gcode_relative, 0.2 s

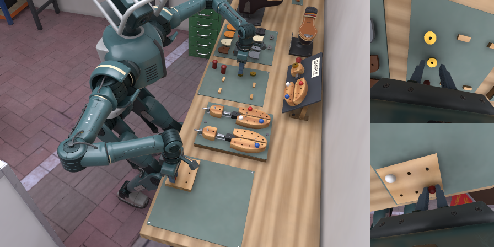R 337 -377 30, 0 0 -100, 5 -100 0, 18. L 433 307 42, 0 0 -100, 5 -100 0, 37. Base. Camera 605 -991 1058, -23 63 -74, 94 33 -1

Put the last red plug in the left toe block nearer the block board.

T1 G91 G1 X0.1 Y-0.3 Z12.8 A0.0 B0.0 C0.0 S0.0
